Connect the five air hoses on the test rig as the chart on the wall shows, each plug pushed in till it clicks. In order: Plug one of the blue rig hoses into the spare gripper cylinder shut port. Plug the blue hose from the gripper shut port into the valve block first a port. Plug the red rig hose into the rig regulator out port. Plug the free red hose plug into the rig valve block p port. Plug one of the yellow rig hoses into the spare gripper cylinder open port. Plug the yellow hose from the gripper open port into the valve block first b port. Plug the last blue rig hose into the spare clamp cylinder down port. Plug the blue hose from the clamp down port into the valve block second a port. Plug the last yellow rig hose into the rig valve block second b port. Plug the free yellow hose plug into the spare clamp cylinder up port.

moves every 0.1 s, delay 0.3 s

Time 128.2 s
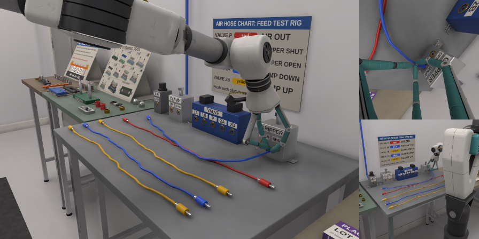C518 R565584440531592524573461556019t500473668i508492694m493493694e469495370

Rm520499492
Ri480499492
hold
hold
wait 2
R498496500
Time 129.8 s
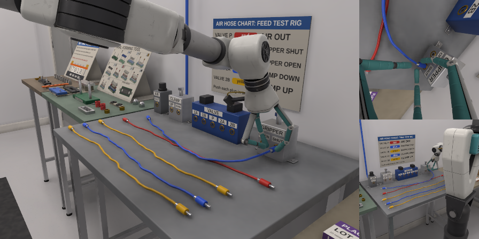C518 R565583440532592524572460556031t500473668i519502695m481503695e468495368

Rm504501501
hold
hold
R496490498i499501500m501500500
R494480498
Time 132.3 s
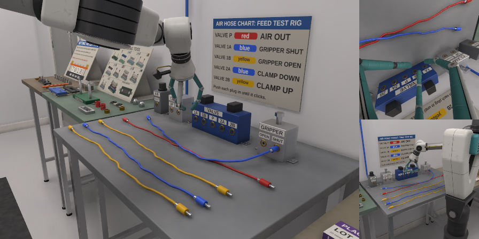C518 R502572502506590542514457589035t500473668i519511699m481511699e470497384

R452499553501483499500
R453499552501482499500
R454502550501483499500
R458505546501484500500
R469512533500489500500
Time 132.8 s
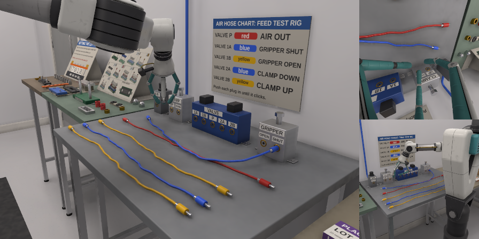C518 R482572524496590543491457590035t500473668i519511699m481511699e468500402

R481515520500493500500
R491513508
hold
hold
hold
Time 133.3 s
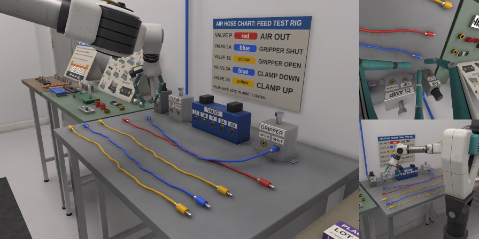C518 R469577537489590542477457587035t500473668i519511699m481511699e465504415

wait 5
R499500499
hold
hold
R499499500
hold
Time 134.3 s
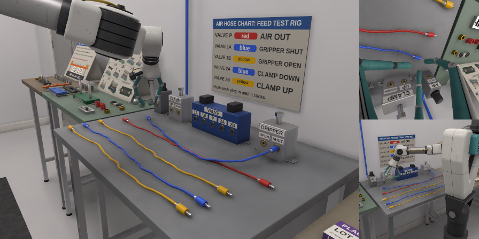C518 R469578537489590542477457587035t500473668i519511699m481511699e464504415

hold
R499504500500499500500
R500511500500498500500
R500520500500496500500
R500526500500495500500e495508505
R499527500e495508506
R499525500
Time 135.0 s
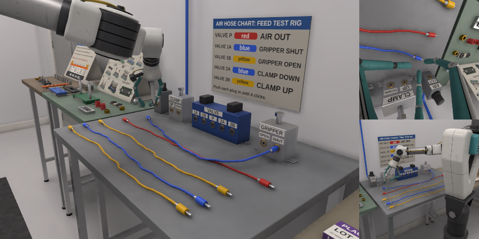C518 R470580537488590542476457587035t500473668i519511699m481511699e464506416

R500521500501499499500
R499517500
R499510500
hold
hold
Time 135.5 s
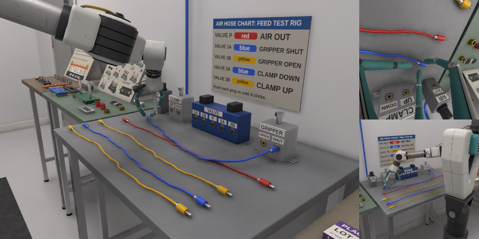C518 R470591537486590541472456586035t500473668i519511699m481511699e462509417

R498499499
hold
hold
Ri481489495m519489495
Ri480488493m521488493
Ri481489493m520489493
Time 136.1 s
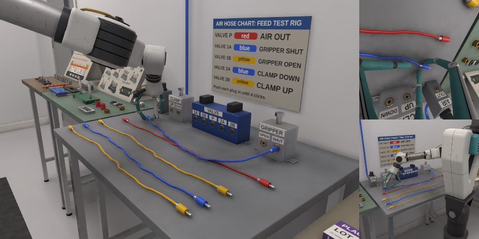C518 R470593537487590542472456585035t500473668i519511699m481511699e462510417

Ri478490490m522491490
Ri478493490
Rm522495491
Ri479497491
Rm522497491
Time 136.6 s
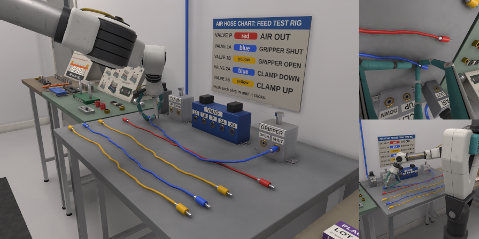C518 R470593537487590542472456585018t500473668i510499696m491499696e462510417

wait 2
R499492500
R499483499500501500500
R500470498500504500500
R501461495500507500500
R505461489500512500500
R509467483500517500500
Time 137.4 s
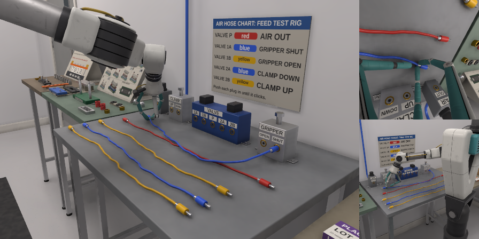C518 R470590537487590542472456585018t500473668i510499696m491499696e463508416

R512479477500521500500
R514487475500523500500
R514493474500524500500e505497474
R514495475500524500500
R514496475500524500500
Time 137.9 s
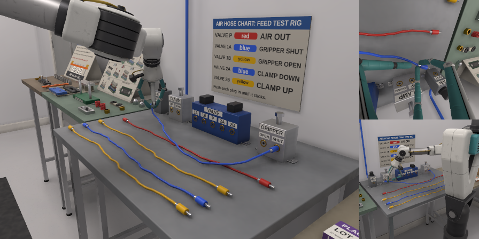C518 R475578531496590544491456589018t500473668i510499696m491499696e466505407

R514497475500523500500
R515497475500523500500
R515497474500523500500
R515497475500524500500
R515497475500524500500
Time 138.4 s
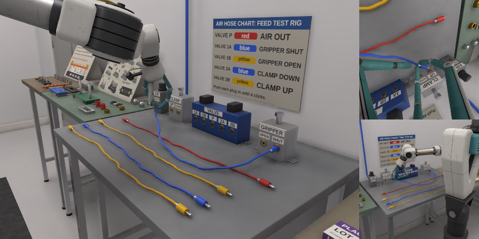C518 R482576521511590543522456587018t500473668i510499696m491499696e468505397

R515496476500524500500
R515498475500523500500
R516500476500523500500
R518503479500523499500
R520511485500521499500e499504501
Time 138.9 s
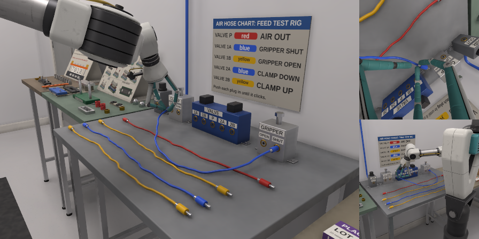C518 R490575510524590537550456575018t500473668i510499696m491499696e467506391

R521519492499517500500
R518521499
R514519503500505500500
R507512503
hold
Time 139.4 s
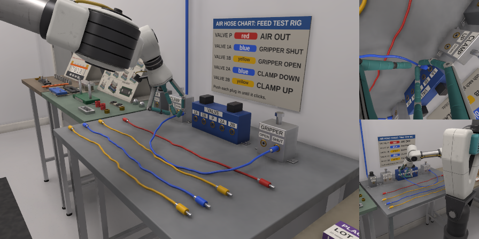C518 R500580503534590528570456557018t500473668i510500696m491499696e467508392

hold
R499499500
hold
hold
hold
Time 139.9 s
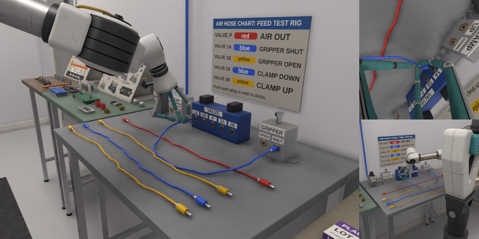C518 R503584504534590527571456555018t500473668i510500696m491499696e466510394

R504499504
R510499508
R514498511500499500500
R515498512
R515497513
R516497513
R519495515
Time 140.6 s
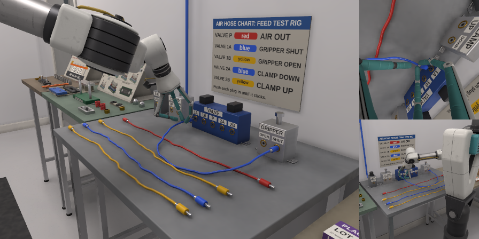C518 R506584507534590527571456555018t500473668i510499696m491499696e466510397

R521495517
R523494517i481505494m518507495
R522494517i482510496m516511497
R519493514i479510496m520512497
R515494511i479514497
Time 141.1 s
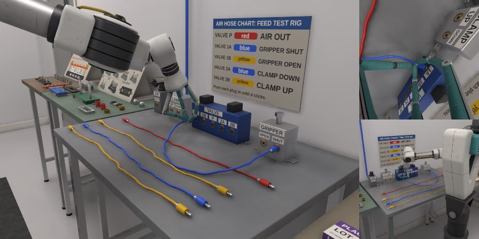C518 R512584511533591526571458556026t500473668i509488692m493486691e465509405

R508495505
R500496500m520522500
R495497496
R492498494e503498488
R494497496
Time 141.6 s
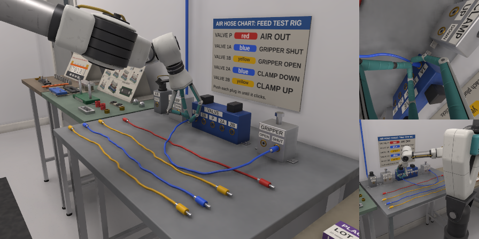C518 R515584513533591526571458557039t500473668i509477689m493475687e465509406

hold
hold
hold
R501496502
hold
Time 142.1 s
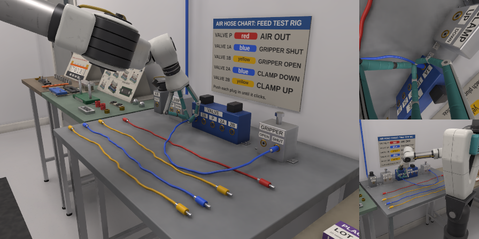C518 R512584511533590527571457556024t500473668i509490693m493488692e466509403

R500496501
R498497499
R497497498
Ri479504493m520506494
Ri478502492m520504493
hold
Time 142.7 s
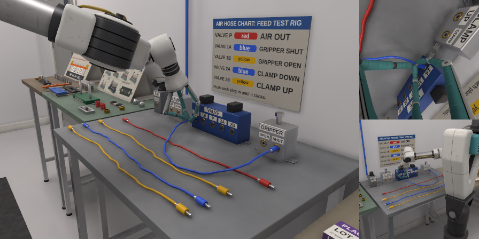C518 R511585510534590527571457556020t500473668i509493694m493491693e466509402

hold
Ri511506499m484509503
Ri509505497m484509504
Rm482510505
Ri511509502m485512503
Ri505510506m497509502
Ri499508505m504506501
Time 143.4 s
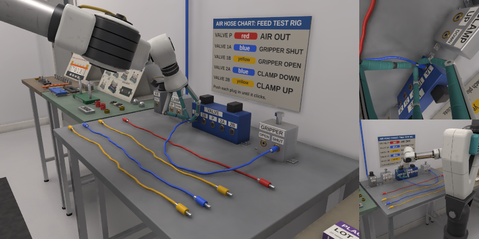C518 R511584510534590527571456556030t500473668i517498692m480500696e466509401

Ri496505504m508502501
Rm506501501
Ri499502502
hold
hold
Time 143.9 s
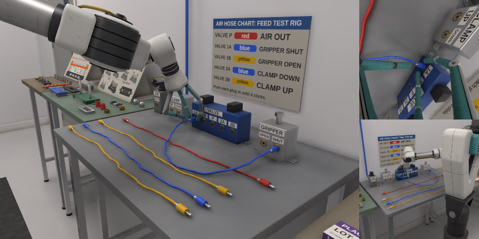C518 R511584510534590527571456556036t500473668i520510698m478510699e466509401

R497491499
R495482498
R489469499500497500500
R482463500500492500500
R475467504500486500500
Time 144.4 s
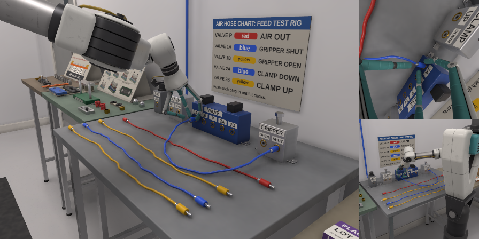C518 R511582510534590527571456556035t500473668i519511699m480511700e466508401

R470477507500481500500
R467489509499478500500
R466495511500476500500
R466498512500475500500
R466499512500476500500
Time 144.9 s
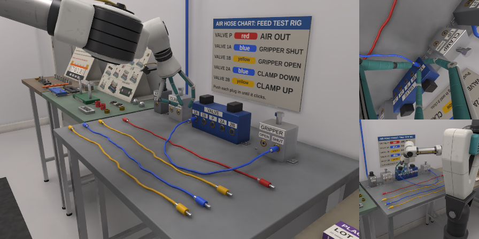C518 R501571512528590533558456568035t500473668i519511699m480511700e468504397

R467500512500476500500e502494500
R467500512500476500500e502494502
R467499512500476500500
R467499512500476500500
R466499513500476500500
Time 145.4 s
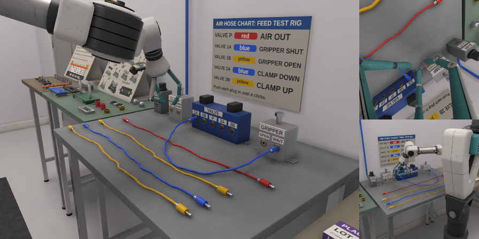C518 R487572517515590541531456584035t500473668i519511699m480511700e468503396

R467499513500476500500
R467499513500476501500
R467499513500476501500
R467499513500475500500
R467499513500475500500
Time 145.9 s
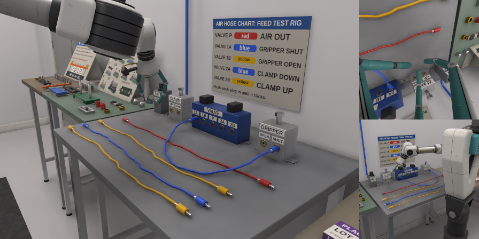C518 R472572522501590544501456590035t500473668i519511699m480511700e468502399

R467499513500476500500
R466500514500476500500
R467503514500476500500
R468506513500477500500
R476512510500483500500
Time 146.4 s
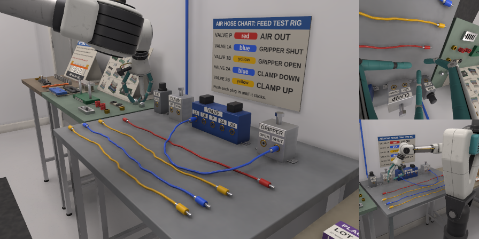C518 R458572528485590541470456585035t500473668i519511699m480511700e467502406

R484516506500489500500
R492513503e498502506
Re499500502
R498501500
hold
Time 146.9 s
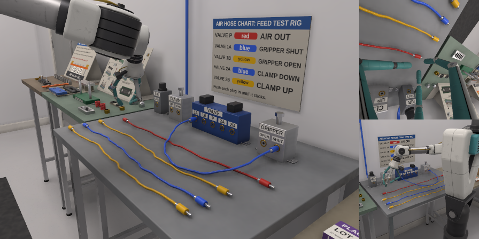C518 R448577531476590536451456575035t500473668i519511699m480511700e465504413

hold
hold
hold
R499505500500498500500
R500512500500497500500
R501521500500495500500
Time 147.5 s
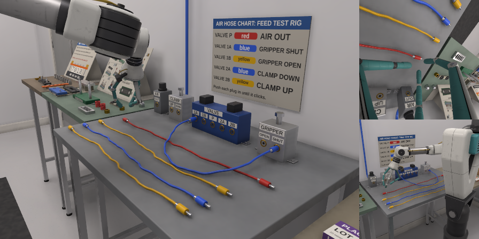C518 R448578531476590537451456575035t500473668i519511699m480511700e465504413

R501525500500494500500
R500527500500495500500
R499525500500496500500
R499521500
R499517499
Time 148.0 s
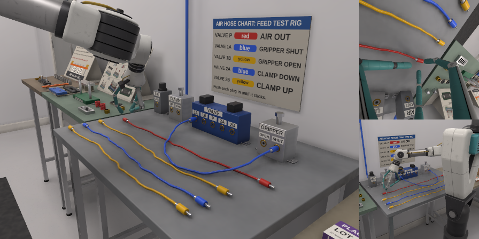C518 R449586531473590535446456572035t500473668i519511699m480511700e463507415

R499511499
hold
hold
hold
hold
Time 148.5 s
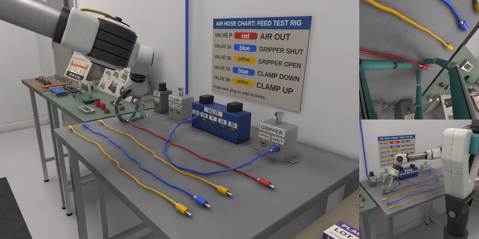C518 R449593531473590534445456571035t500473668i519511699m480511700e462510416

Ri479488492m520489494
Rm521488492
Ri481489493m520489492
Ri481492492m521491490
Ri480494492m522493490
Ri481496493m522495491
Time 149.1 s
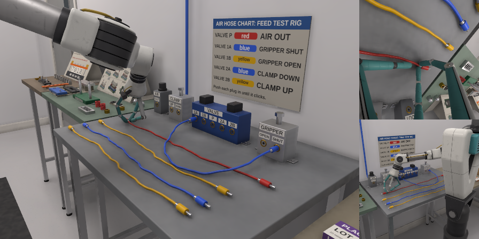C518 R449593531473590534445456571016t500473668i508501695m491501696e462510416

Rm521496491
hold
hold
R498491500500501499500
R498482500500502499500
R499469501500505500500
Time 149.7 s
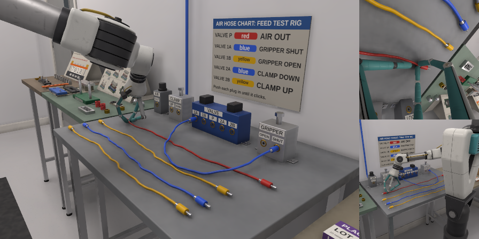C518 R449593531473590534445456571015t500473668i507499695m492499695e462510416

R499462503500509500500e508484495
R499464505500515500500
R500471507499520500500
R500480509499523500500
R501486511500524500500
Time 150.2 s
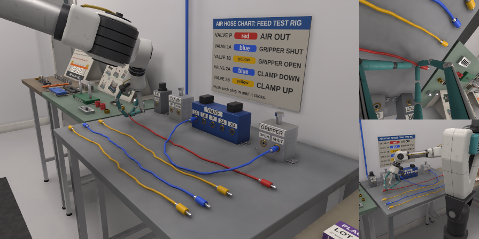C518 R449584532476590536450456575015t500473668i507499695m492499695e464506414

R501491511500524500500
R501494511500524500500
R501496511500524500500
R501497512500524500500
R501497512500524500500
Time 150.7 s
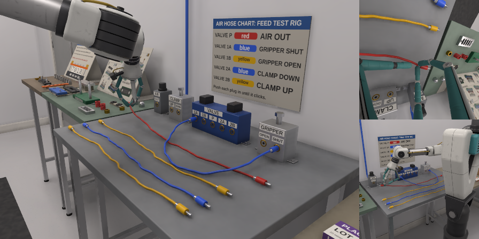C518 R451577536488590541477457587015t500473668i507499695m492499695e464506415

R500497512500524500500
R501497511499525500500
R501497512499525500500
R502497512499525500500e491504520
R501498512500524500500e490504522
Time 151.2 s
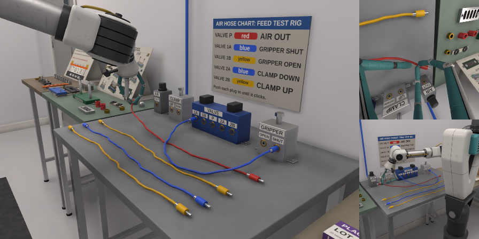C518 R453576541503591542508458590015t500473668i507499695m492499695e461509420

R501497512500524499500e489503522
R502497512500524499500e488504524
R502497513499524499500e486503526
R502499513499525500500
R503501514500525500500
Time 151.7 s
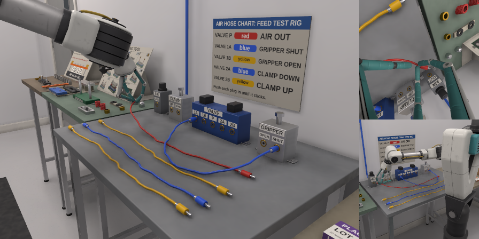C518 R455576546517591538539459582015t500473668i507499695m492499695e456511429

R505504515500524500500
R509511516500522499500
R512517517499518499500
R512521515500512499500
R510519512
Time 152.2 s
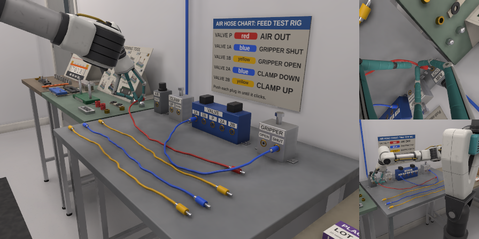C518 R458577551528591529565460564015t500473668i507499695m492499695e449513441

R507513506
hold
R500501500500500500500
hold
hold
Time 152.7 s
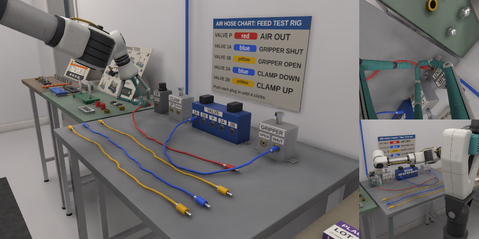C518 R463584556532591524573459555015t500473668i507499695m492499695e443515447

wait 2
R504499504500501501500
R510499508499502501500
R514498511499502501500
R514497512
R516497512
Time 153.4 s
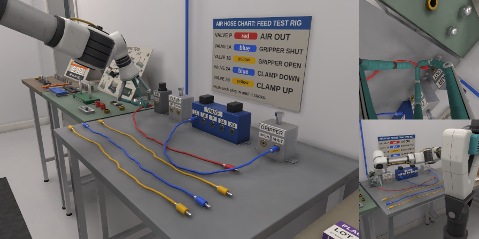C518 R464584557532592524574460555015t500473668i507499695m492499695e442514448

R517497512
R520496514
R522495515
R524495515m521506494
R525495515
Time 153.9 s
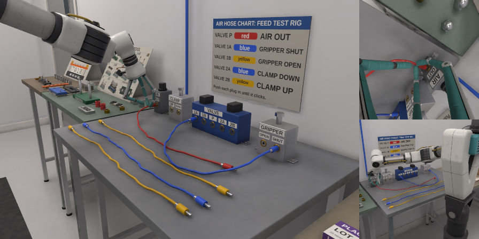C518 R470584562531592522575462554020t500473668i507491693m491492694e437511455

R520496512
R516496508
R508497502m523520498e503496500
R501498498
R496498494
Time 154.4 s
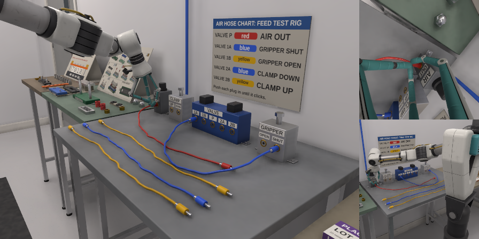C518 R474584566530593522575463555041t500473668i505474687m490474688e432507461

R492499492
R495499494
hold
hold
hold
